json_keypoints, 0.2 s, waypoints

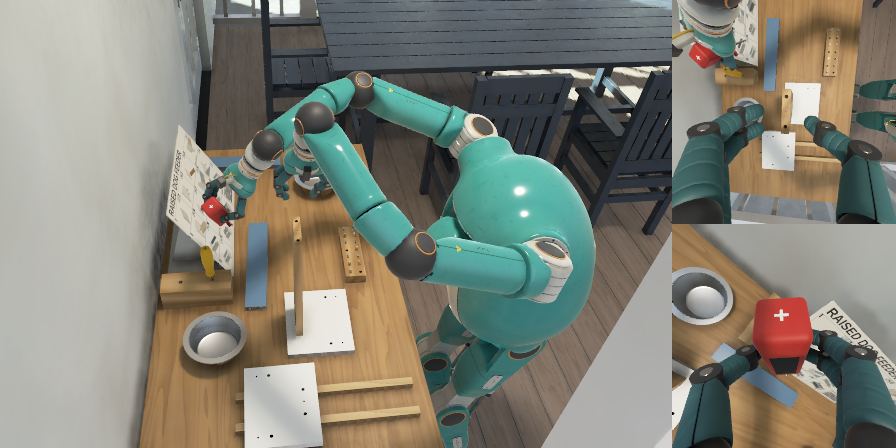R 703 -141 312, 57 0 -82, 57 -72 39, 35, tips 0 -26 144, 12 26 146, -12 26 146. L 505 -1 479, 10 -29 -95, -99 2 -11, 44, tips 0 31 145, 12 -30 147, -12 -30 147. Base. Camera 568 958 1283, -11 -72 -68, -99 12 4
{"right": {"points": [634.4, -141.1, 410.9, 687.1, -121.2, 301.4, 718.3, -161.2, 323.1], "thumb": [0.0, -26.2, 144.3], "index": [11.5, 26.0, 146.2], "middle": [-11.5, 26.1, 146.2]}, "left": {"points": [493.4, 34.1, 593.2, 473.5, -0.6, 475.7, 536.9, -1.7, 482.6], "thumb": [0.0, 31.1, 145.1], "index": [11.5, -29.8, 146.7], "middle": [-11.5, -29.9, 146.5]}, "base": [0.0, 0.0, 0.000]}

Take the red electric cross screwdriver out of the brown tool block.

{"right": {"points": [604.9, -163.0, 383.1, 645.7, -158.8, 268.6, 673.2, -183.3, 284.5], "thumb": [0.0, 9.8, 126.2], "index": [11.5, -4.9, 133.3], "middle": [-11.5, -5.7, 133.2]}, "left": {"points": [492.6, 34.4, 593.5, 472.7, -0.3, 475.9, 536.4, -1.4, 482.9], "thumb": [0.0, 31.2, 145.0], "index": [11.5, -29.8, 146.9], "middle": [-11.5, -30.2, 146.5]}}
